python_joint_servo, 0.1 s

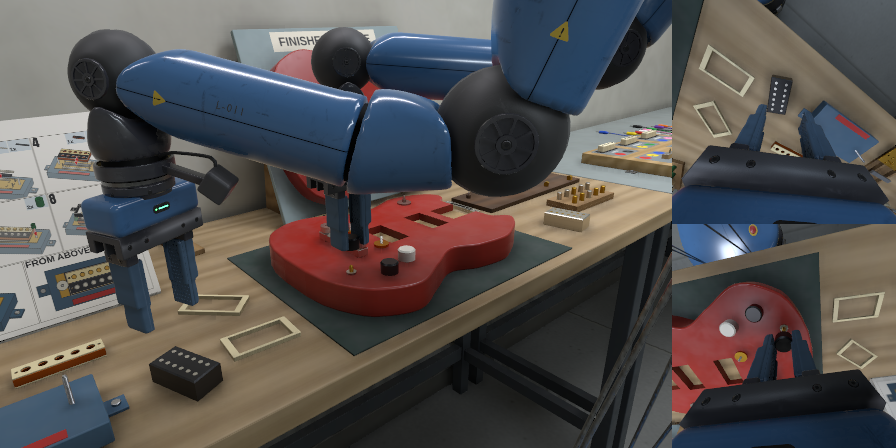R joints -50 30 66 0 -97 60, 423 195 101, 0 0 -100, 17 99 0, 24. L joints 33 13 93 0 -106 -19, 446 451 103, 0 0 -100, -24 97 0, 48. Torso joints 805. Base. Camera 13 624 340, 67 -66 -35, -71 -70 -5
right.servo_j([-0.874, 0.529, 1.159, 0.000, -1.686, 1.045])
right.gripper.move(0.024)
left.servo_j([0.571, 0.232, 1.619, 0.000, -1.853, -0.325])
left.gripper.move(0.048)
torso.move(0.805)
base.move(0.000, 0.000, 0.000)

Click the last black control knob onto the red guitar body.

right.servo_j([-0.875, 0.529, 1.147, 0.000, -1.674, 1.046])
right.gripper.move(0.015)
